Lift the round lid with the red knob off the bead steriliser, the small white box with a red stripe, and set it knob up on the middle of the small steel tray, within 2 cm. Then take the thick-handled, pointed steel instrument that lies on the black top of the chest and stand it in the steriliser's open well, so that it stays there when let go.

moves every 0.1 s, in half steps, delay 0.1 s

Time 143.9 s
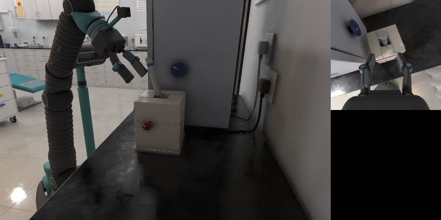C519 R477530392564572473456505410059e395563449

R449494521
R470496513
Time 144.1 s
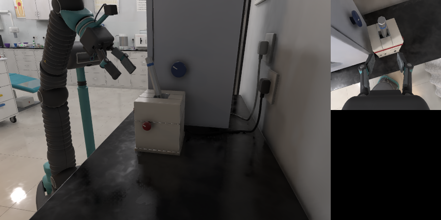C519 R469528396564572473456505410058e389562454

hold
R497500503
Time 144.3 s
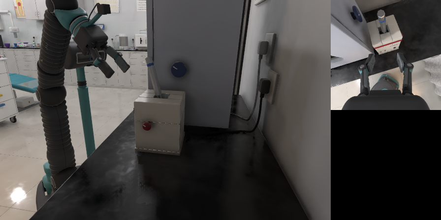C519 R466528397564572473456505410058e387562456

hold
hold
